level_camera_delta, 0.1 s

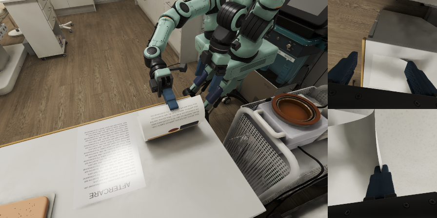R 17 390 362, 31 25 -92, 8 -97 -24, 2. L 145 403 508, -20 98 -7, 33 0 -95, 94. Camera 1308, -2 74 67, 100 3 0

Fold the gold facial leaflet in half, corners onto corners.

R500500500500500500498 L498504497499500500500
